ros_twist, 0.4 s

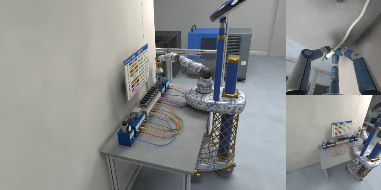R 611 -346 874, 0 -1 -100, 100 2 0, 8, tips 0 -16 146, 8 9 144, -4 8 142. Base. Camera -177 1983 1928, 36 -82 -45, -93 -36 -7

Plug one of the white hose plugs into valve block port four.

twist: {linear: {x: -0.037, y: 0.003, z: 0.212}, angular: {x: -0.41, y: -0.03, z: 0.10}}
gripper: {position: 0.015}
thumb: {thumb_x: 0.000, thumb_y: 0.008, thumb_z: -0.008}
index: {index_x: -0.007, index_y: -0.005, index_z: -0.012}
middle: {middle_x: 0.008, middle_y: -0.005, middle_z: -0.013}
cmd_vel: {linear: {x: 0.000, y: 0.000}, angular: {z: 0.000}}
